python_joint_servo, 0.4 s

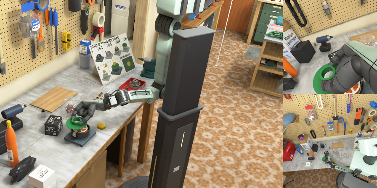R joints -102 -8 116 -43 -62 114, 97 529 148, -16 80 -58, 98 20 -1, 26, tips 20 25 149, 20 86 150, 8 54 76, -14 52 68. Torso joints 840. Base. Camera -1136 1157 1128, 66 -56 -50, -60 -80 10
arm.servo_j([-1.773, -0.138, 2.026, -0.748, -1.083, 1.992])
arm.gripper.move(0.026)
arm.move_thumb(0.020, 0.025, 0.149)
arm.move_index(0.020, 0.086, 0.150)
arm.move_middle(0.008, 0.054, 0.076)
arm.move_ring(-0.014, 0.052, 0.068)
torso.move(0.840)
base.move(0.000, 0.000, 0.000)

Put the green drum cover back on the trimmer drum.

arm.servo_j([-1.749, -0.227, 2.024, -0.815, -1.055, 2.106])
arm.gripper.move(0.011)
arm.move_thumb(0.021, 0.044, 0.145)
arm.move_index(0.022, 0.069, 0.146)
